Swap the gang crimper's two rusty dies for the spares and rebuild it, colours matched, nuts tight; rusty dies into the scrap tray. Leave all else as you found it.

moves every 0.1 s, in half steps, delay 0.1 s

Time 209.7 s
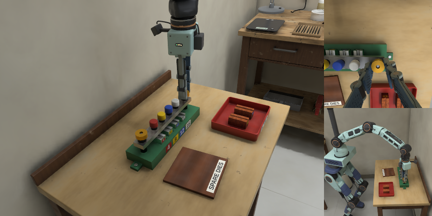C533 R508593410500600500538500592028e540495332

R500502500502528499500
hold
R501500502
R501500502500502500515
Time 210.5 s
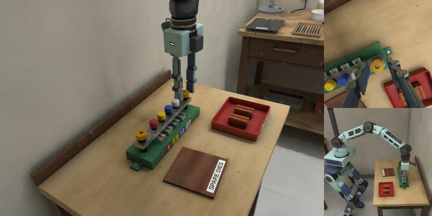C533 R508593410500600500566500575044e538496331

R497484499
R500466500500498500536
R503452497500494500500
R506448492500490500500
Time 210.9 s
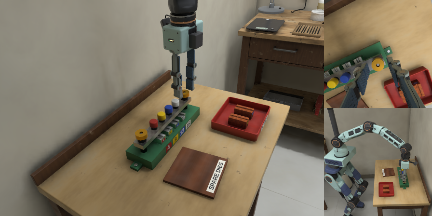C533 R507589410500600500566500575045e539494331

R513440477500482500500
R525436460499474498500
R534444444500472500500
R537460439498472501500
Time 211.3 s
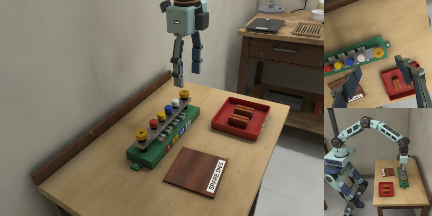C533 R511576405500600500556500583080e541484325

R533472447497478499500
R525480460499484498500
R518486471499488498500
R515488476497490499500
